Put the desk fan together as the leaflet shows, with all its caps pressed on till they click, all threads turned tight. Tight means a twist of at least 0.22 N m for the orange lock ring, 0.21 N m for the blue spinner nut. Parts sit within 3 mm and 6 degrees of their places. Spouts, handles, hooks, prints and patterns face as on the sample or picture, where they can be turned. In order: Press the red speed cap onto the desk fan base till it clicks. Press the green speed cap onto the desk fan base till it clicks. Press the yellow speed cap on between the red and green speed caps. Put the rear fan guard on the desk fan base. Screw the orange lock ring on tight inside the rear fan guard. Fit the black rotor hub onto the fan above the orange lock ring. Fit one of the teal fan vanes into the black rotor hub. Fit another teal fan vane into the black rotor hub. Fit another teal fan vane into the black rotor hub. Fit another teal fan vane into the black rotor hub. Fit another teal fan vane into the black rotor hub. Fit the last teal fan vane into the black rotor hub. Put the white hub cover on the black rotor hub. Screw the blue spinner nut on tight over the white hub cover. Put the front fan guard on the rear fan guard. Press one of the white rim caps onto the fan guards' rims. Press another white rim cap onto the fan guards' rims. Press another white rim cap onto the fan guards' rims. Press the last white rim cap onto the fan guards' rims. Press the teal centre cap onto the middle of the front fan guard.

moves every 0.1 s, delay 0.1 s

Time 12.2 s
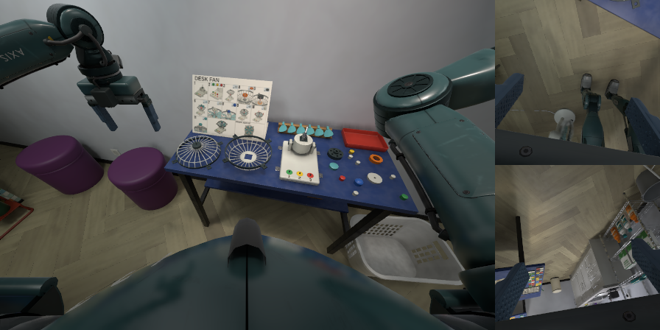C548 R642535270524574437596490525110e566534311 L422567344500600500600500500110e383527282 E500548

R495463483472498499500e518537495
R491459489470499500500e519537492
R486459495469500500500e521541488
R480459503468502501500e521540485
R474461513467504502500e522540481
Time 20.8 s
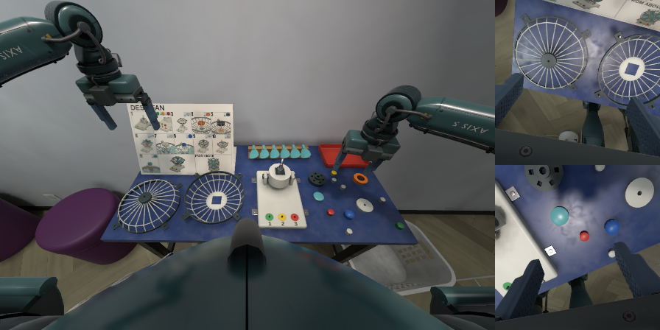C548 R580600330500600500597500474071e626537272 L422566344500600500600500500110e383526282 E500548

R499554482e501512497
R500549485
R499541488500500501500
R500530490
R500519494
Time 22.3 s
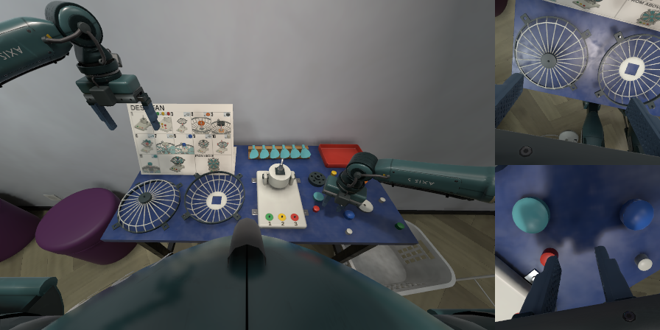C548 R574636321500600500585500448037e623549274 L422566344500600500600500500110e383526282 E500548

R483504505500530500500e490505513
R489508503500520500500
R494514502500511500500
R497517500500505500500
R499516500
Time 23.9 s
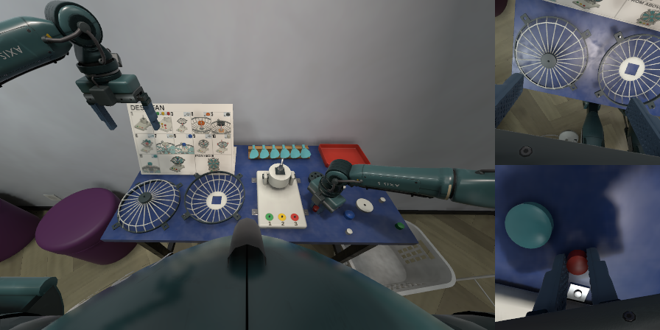C548 R566645324500600500550500413021e617555281 L422566344500600500600500500110e383526282 E500548

R499481499
R492469496
R479459491
R468460485
R459470481e489492516
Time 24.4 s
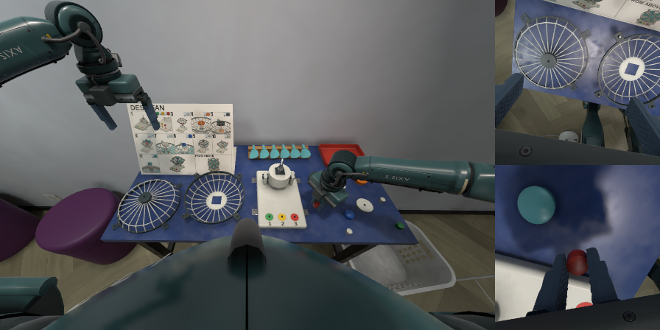C548 R561632322500600500550500413021e619551281 L422566344500600500600500500110e383526282 E500548

R460487481
R469506485
R481518491
R492520496
R498514499
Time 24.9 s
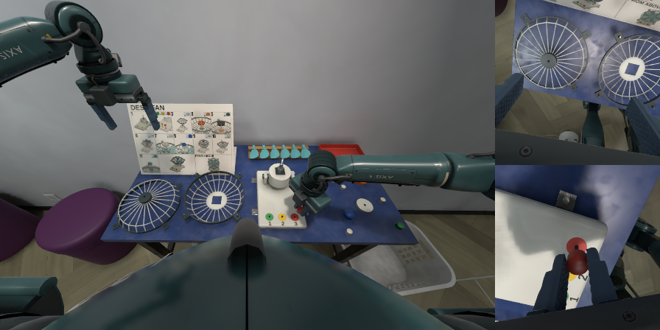C548 R544628313501600500550499413021e611552289 L422566344500600500600500500110e384526282 E500548

R500506500
hold
hold
hold
R499501500
R498502501
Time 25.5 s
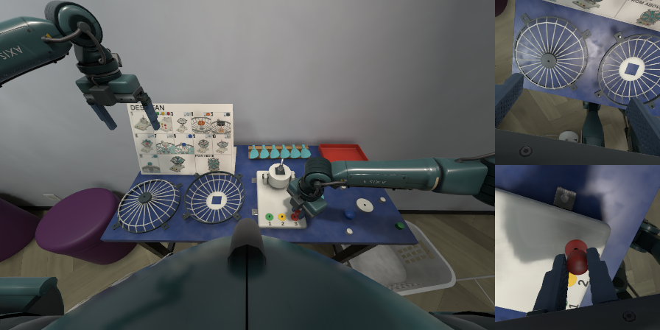C548 R543632313500600500550500413021e610554289 L422566344500600500600500500110e383526282 E500548

R498503501
R499505500
R500506500
R500505500
R500505500
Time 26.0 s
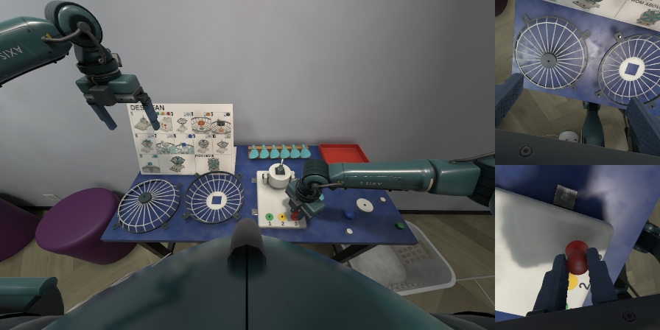C548 R543635313500600500550500413021e610555289 L422566344500600500600500500110e383526282 E500548

R500506500
R500506500
R500505500
R500505500
R500505500
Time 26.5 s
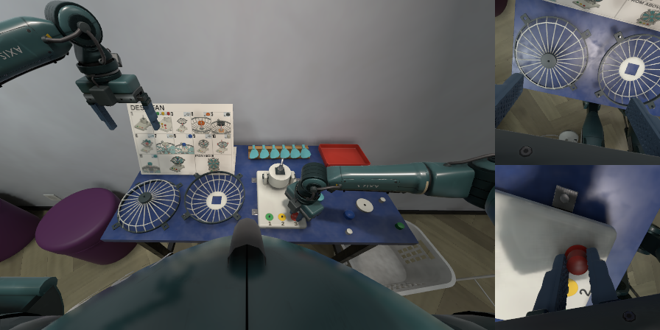C548 R543638313500600500550500413021e609556289 L422566344500600500600500500110e383526282 E500548

R500506500
R500506500
R500508500
R500511500
R500513500
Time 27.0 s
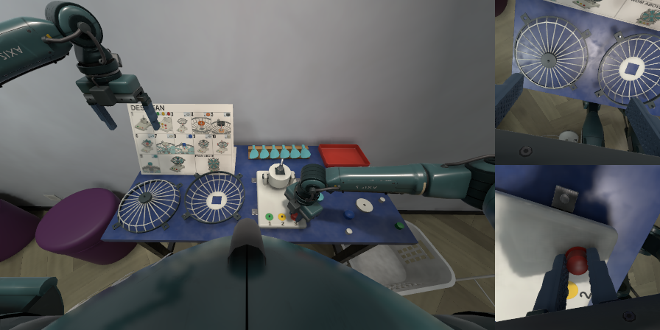C548 R543639314500600500550500413021e609557290 L423566344500600500600500500110e384526282 E500548

R500515500
R500517500
R500500501
hold
hold
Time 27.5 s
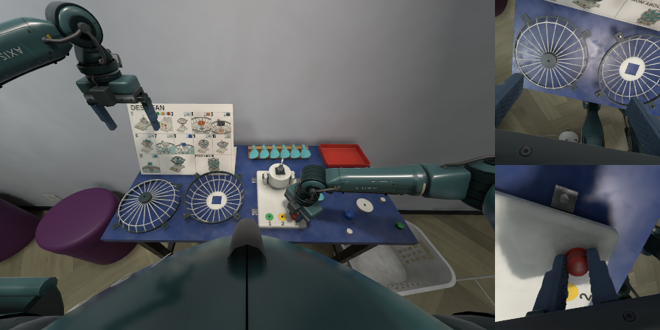C548 R542639313500600500550500413021e609557289 L422566344500600500600500500110e383526282 E500548

R500500500 L500499499
hold
hold
R500500500500500500510
hold
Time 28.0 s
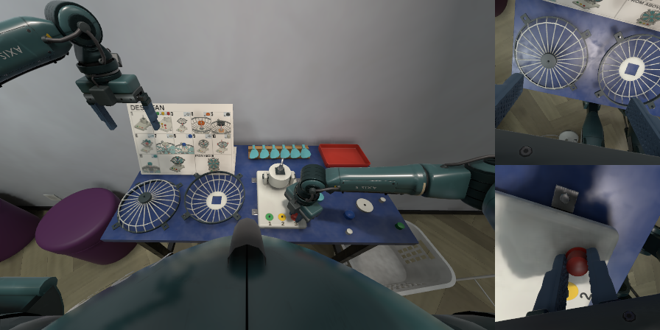C548 R542639313500600500550500413021e609557289 L422566344500600500600500500110e383526282 E500548

hold
hold
R500498499
R500493499
R500490500
R500490500
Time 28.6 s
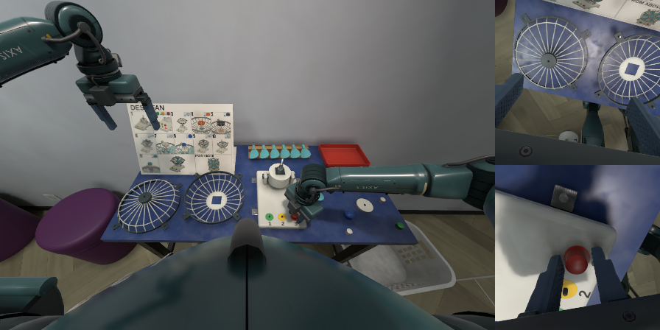C548 R543638313500600500550500413031e609557289 L422566344500600500600500500110e383526282 E500548

R500493500
R500497500
hold
hold
R500500500500500500469
hold
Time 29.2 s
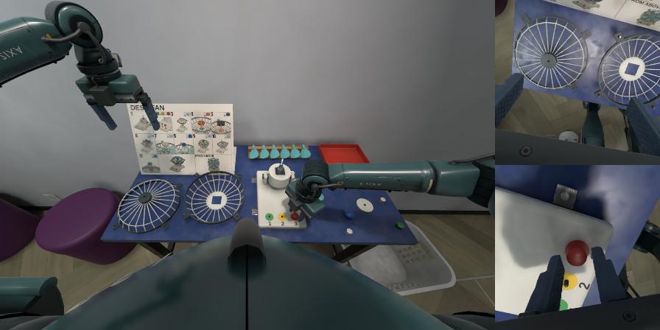C548 R542634313500600500550500413031e610555289 L422566344500600500600500500110e383526282 E500548

hold
hold
hold
R500501500
R500503500
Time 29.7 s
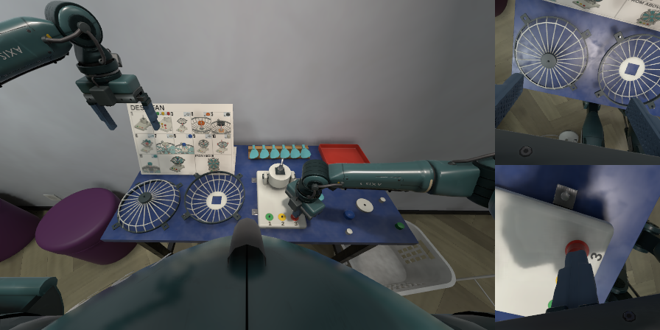C548 R542634313500600500550500413000e610555289 L422566344500600500600500500110e383526282 E500548

R500506500
R500507500
R500510500
R500513500
R500515499
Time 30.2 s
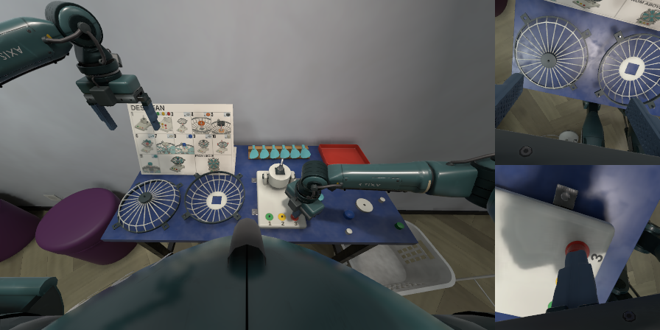C548 R542635314500600500550500413000e609556290 L423566344500600500600500500110e384526282 E500548

R500516500
R500516500
hold
hold
R500496501500500501538
R502490499
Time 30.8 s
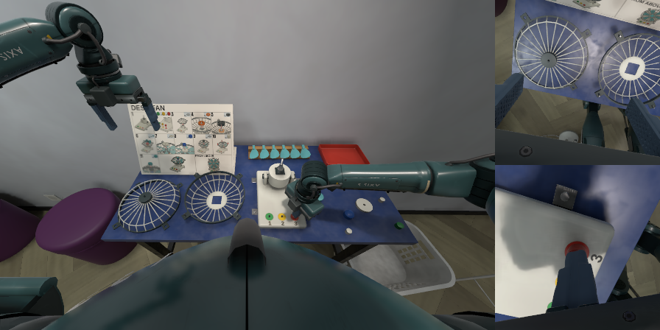C548 R543635314501600500550500413000e609556290 L422566344500600500600500500110e384526283 E500548

R509479495
R519471487
R534475480
R546486473500499500500
R551496469
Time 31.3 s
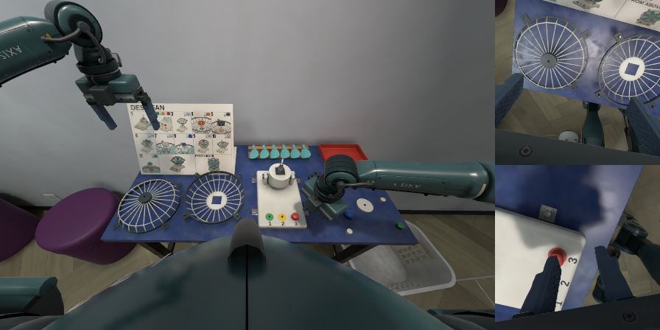C548 R554624306500600501550501413038e619550281 L423566344500600500600500500110e384526282 E500548

R552502469
R551506469
R551508469
R551509469
R551510471
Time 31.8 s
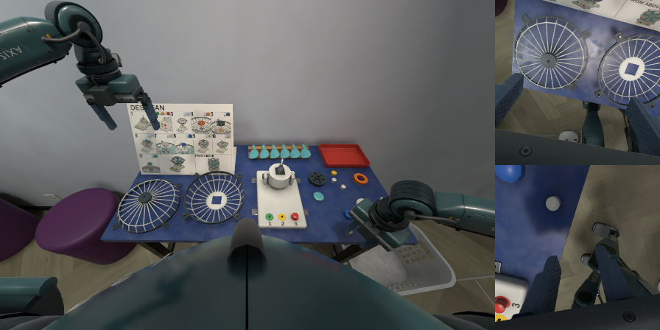C548 R583626289500600501551501414038e634542247 L422566344500600500600500500110e383526282 E500548

R546510474
R538509478
R528506484e497493475
R518504489
R509502495500500500500
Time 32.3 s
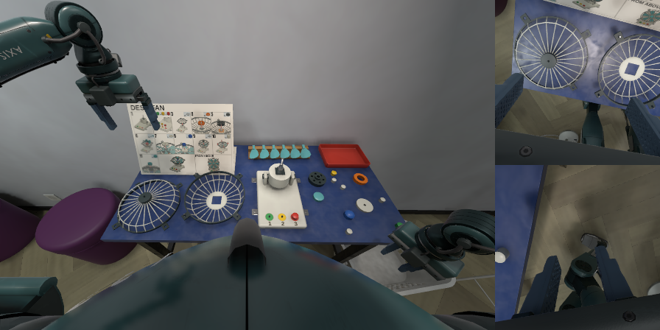C548 R604631277500600500551500414038e635534223 L422566344500600500600500500110e383526282 E500548

hold
hold
hold
B503499500
B514495500
B528489500
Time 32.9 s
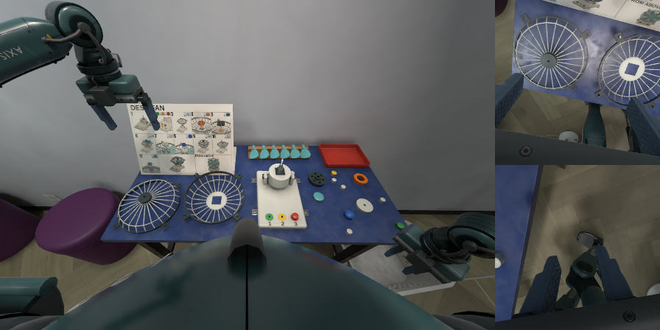C548 R605631276500600500551500414038e634534221 L422566344500600500600500500110e384526282 E500548

B541484501
B549481501
B552480501
B550481500
B543484500
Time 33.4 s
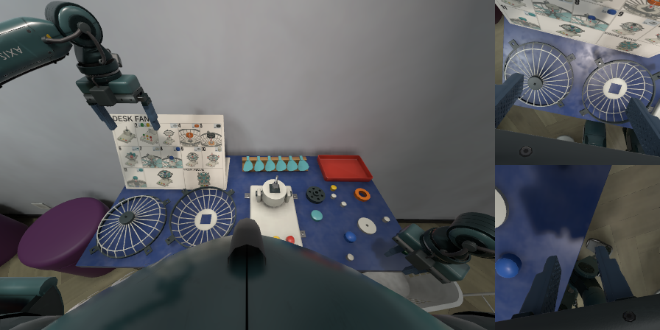C548 R605631276500600500551500414038e634534221 L422566344500600500600500500110e383526282 E500548

B532488500
B517494501
hold
hold
hold
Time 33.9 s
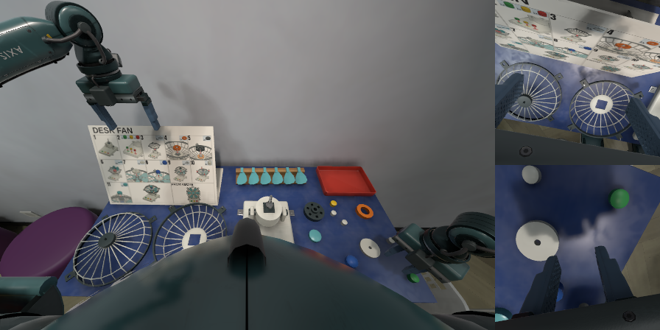C548 R605631276500600500551500414038e634534221 L422566344500600500600500500110e383526282 E500548

hold
hold
hold
hold
R511502495
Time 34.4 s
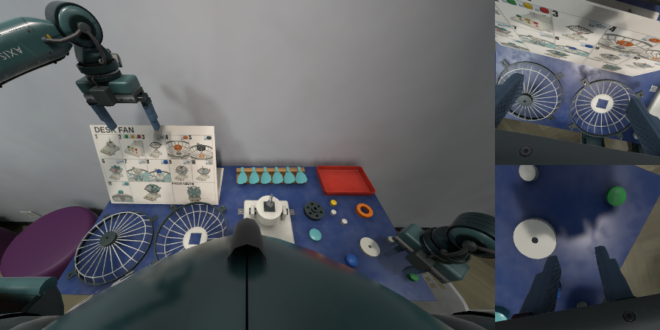C548 R605631276500600500551500414038e634534221 L422566344500600500600500500110e383526282 E500548

R523504491
R530505487
R533505486
R528504489
R519503492
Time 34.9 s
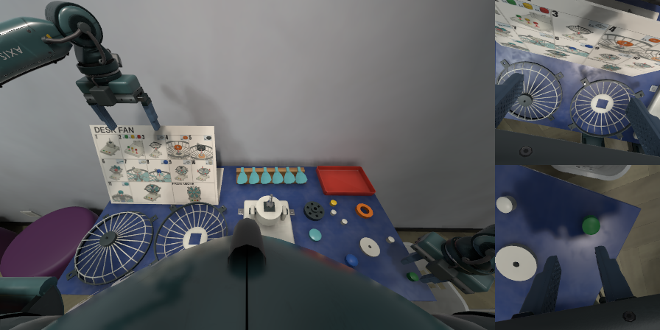C548 R617633271500600500551500414038e633530215 L422566344500600500600500500110e383526282 E500548

R509501496
hold
hold
hold
R500509501
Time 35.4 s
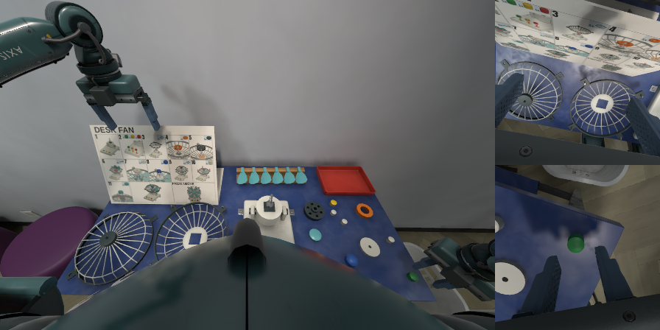C548 R623633269500600500551500414038e632529213 L422566344500600500600500500110e383526282 E500548

R499518501e504507511
R500521501e504510513
R500521501
R500518500
R500513500
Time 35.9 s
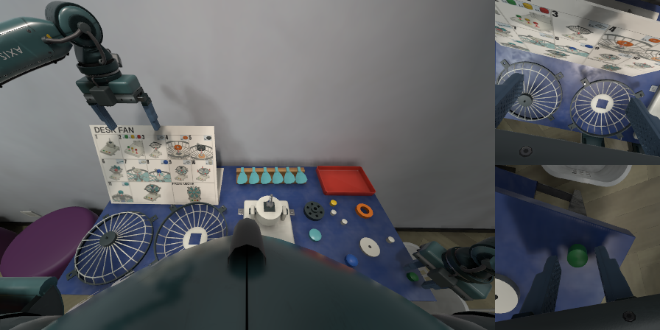C548 R622643269500600500551500414038e634533219 L422566344500600500600500500110e383526282 E500548

R500507500
hold
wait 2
R500499500500500500462
hold
R500500500
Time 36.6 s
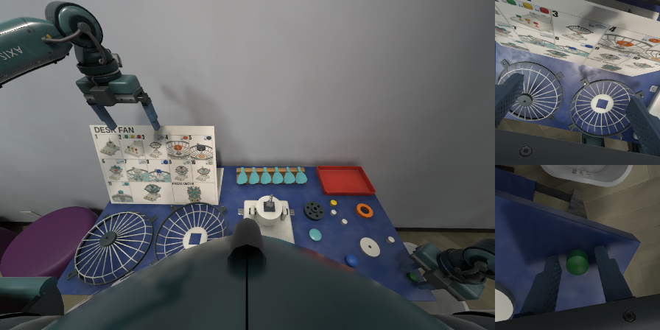C548 R622646269500600500551500414033e634534222 L422566344500600500600500500110e383526282 E500548

hold
hold
hold
R499494501
R498482501
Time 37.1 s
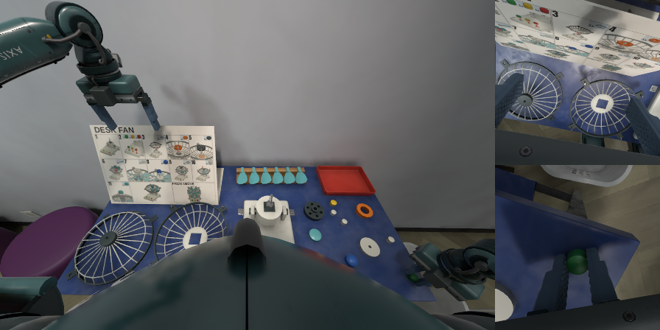C548 R622645269500600500551500414021e634534222 L422566344500600500600500500110e383526282 E500548

R487474504
R468474510
R453481516
R444489519
R439494520500501500500
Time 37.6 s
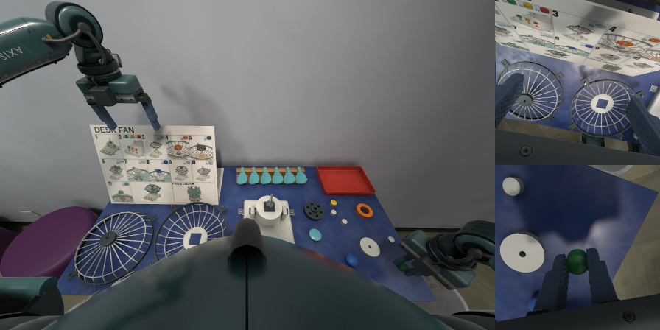C548 R607634275500600500551500414020e634532220 L422566344500600500600500500110e383526282 E500548

R438497519
R438498518
R437499516e491524566
R436498513
R437496510500501500500
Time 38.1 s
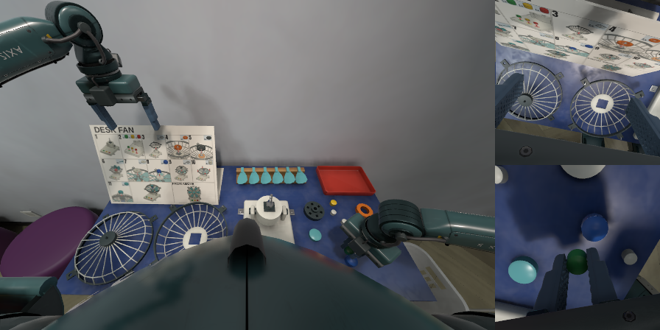C548 R572632285501600500550500413020e633544250 L422566344500600500600500500110e383526282 E500548

R436494504
R436492500
R436491496e450520558
R436490492
R437490487
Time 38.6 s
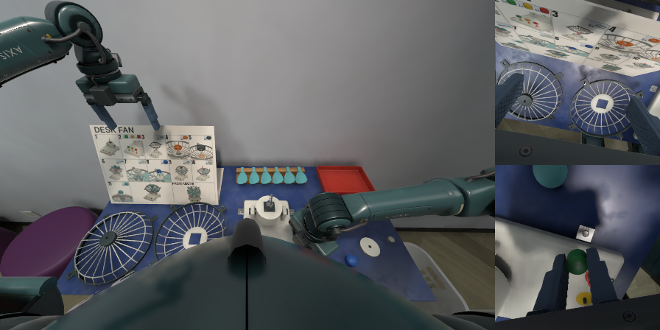C548 R536628285500600500549500413020e613557285 L422566344500600500600500500110e383526282 E500548

R439491484500501500500
R448497483
R460507485
R474514490
R489518496
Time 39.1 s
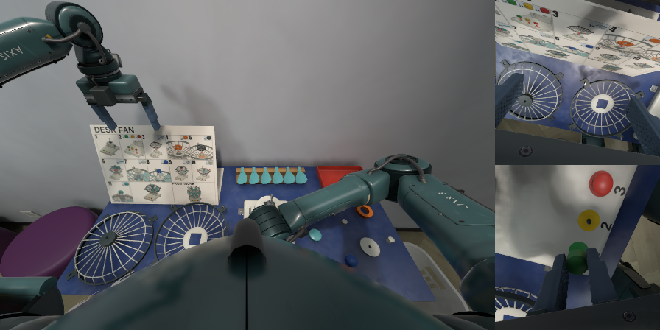C548 R508627277501600500548500412020e580569302 L423566344500600500600500500110e384526282 E500548

R498516499
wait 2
R500500500
hold
R499501500
R498502499
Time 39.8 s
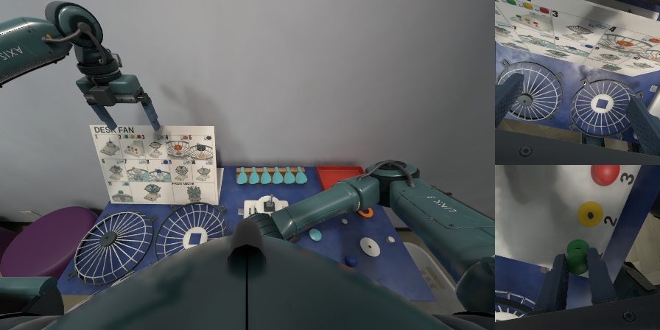C548 R507632276500600500548500412020e577572301 L422566344500600500600500500110e383526282 E500548

R498503499
R499504499
R500505500
R500506500
R500506500
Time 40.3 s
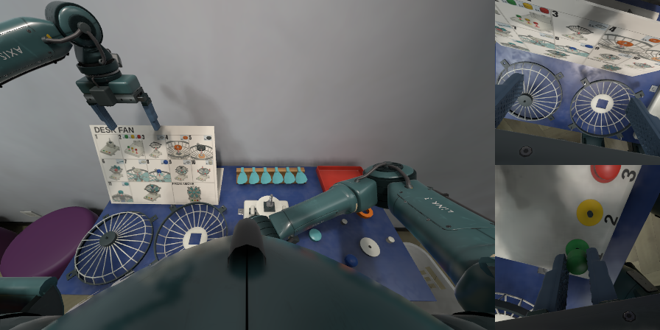C548 R506634276500600500548500412020e577573300 L422566344500600500600500500110e383526282 E500548

R500505500
R500505500
R501505500
R501506500
R500506500
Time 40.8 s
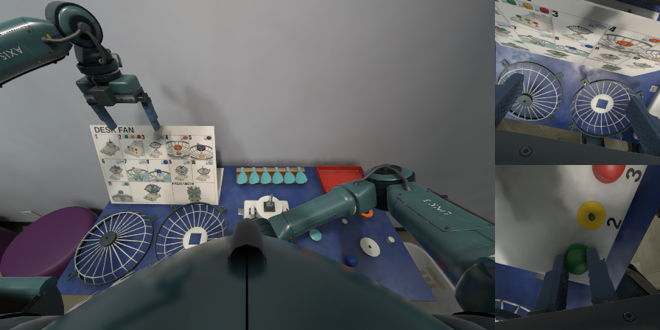C548 R506637276500600500548500412020e577574300 L422566344500600500600500500110e383526282 E500548

R500504500
R500500500
hold
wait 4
R500500500500500500510
hold
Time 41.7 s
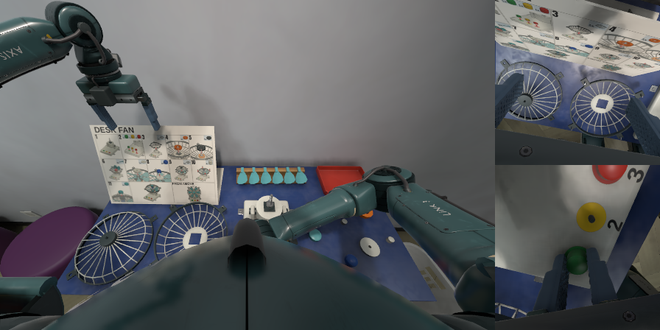C548 R506639276500600500548500412020e577575299 L422566344500600500600500500110e383526282 E500548

hold
hold
hold
R500497500
R500493500
R499491500
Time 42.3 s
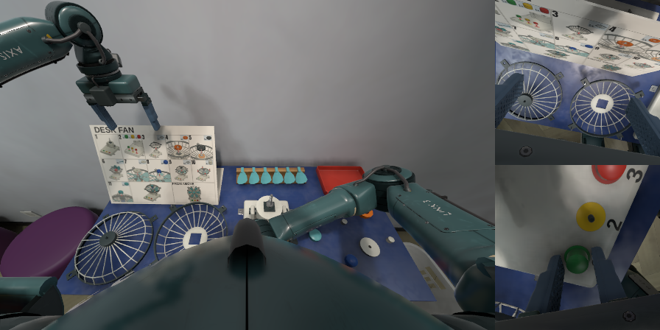C548 R506638276500600500548500412030e577575300 L422566344500600500600500500110e383526282 E500548

R499491500
R500494500
R500497500
hold
hold
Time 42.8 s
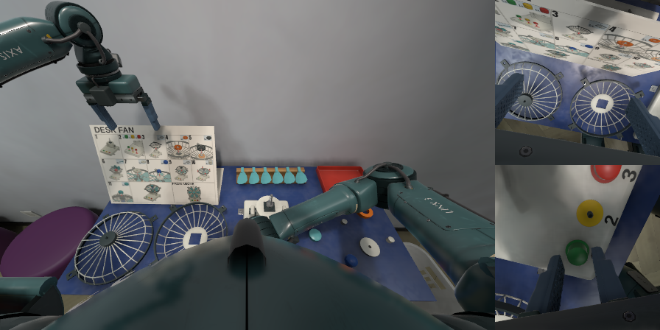C548 R506634276500600500548500412030e577573300 L422566344500600500600500500110e383526282 E500548

R500501500500500500469
hold
R500500500
hold
hold
hold
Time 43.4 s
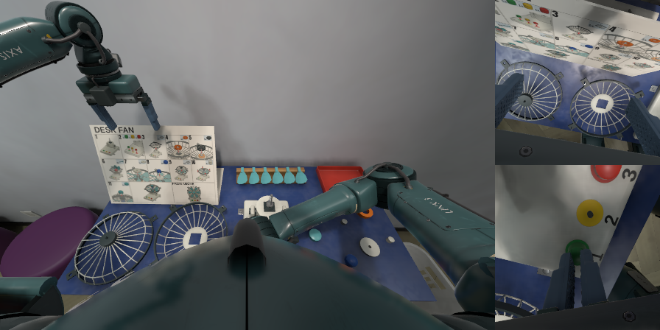C548 R506635276500600500548500412004e577573300 L422566344500600500600500500110e383526282 E500548

R500502500
R500505500
R500507500
R500509500
R500511500
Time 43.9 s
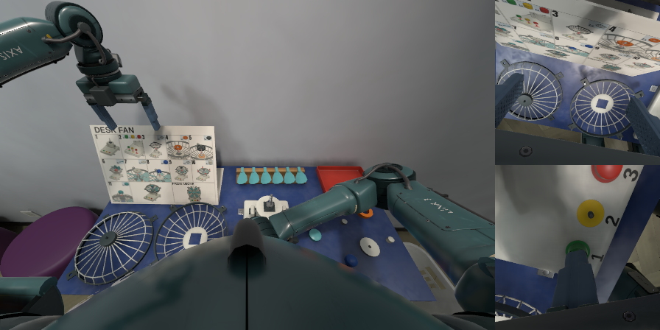C548 R506635276500600500548500412000e577574300 L422566344500600500600500500110e383526282 E500548

R500513500
R501515500
R501516500
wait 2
R500495500499500500538
R503488501
R514479507500498501500
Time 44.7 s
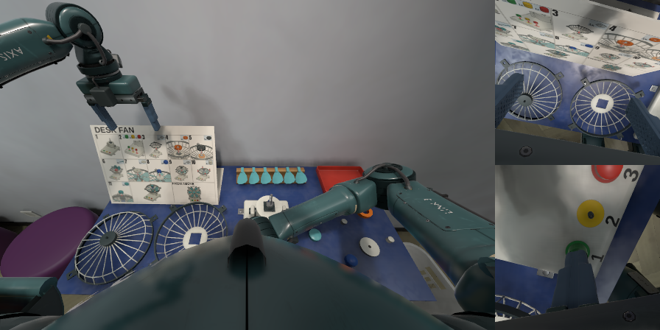C548 R506635276500600500549500413002e577573301 L422566344500600500600500500110e383526282 E500548

R528475513500495500500
R542482522500493500500
R553493528500491500500
R557500531500490500500
R556505532500490500500
